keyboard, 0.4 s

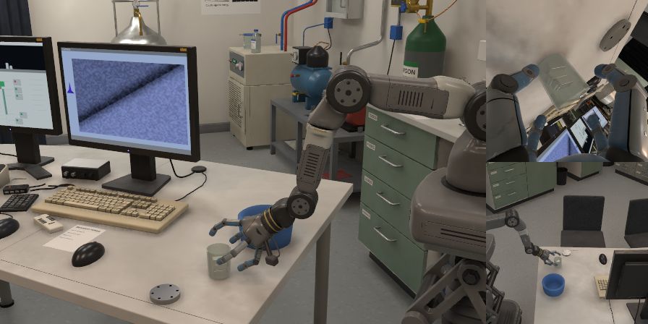R -43 603 1156, -76 62 19, -61 -78 15, 94, tips 0 -54 123, 54 0 123, 0 54 123, -54 0 123. Camera 672, 0 31 95, 100 1 0

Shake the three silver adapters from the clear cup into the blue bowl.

> a13 f9 w3
